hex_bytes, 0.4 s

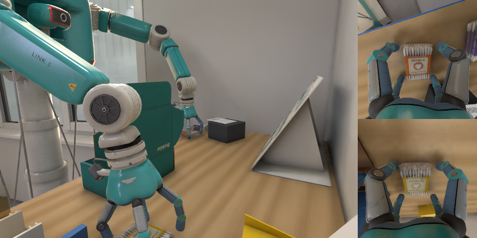R -57 253 303, 18 98 -5, 96 -16 24, 95, tips 0 -54 123, 54 0 124, 0 54 124, -54 0 124. L 40 254 950, 3 99 12, 2 -12 99, 96, tips 0 56 123, 54 0 124, 0 -54 124, -54 0 124. Base. Camera 1057, 0 20 98, 100 2 0

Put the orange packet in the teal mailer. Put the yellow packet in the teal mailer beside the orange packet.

8008008008008008004788007F88018138008018008128017EA80080180480780D80080080043F8007B18027C580080380083F805848800803800800800
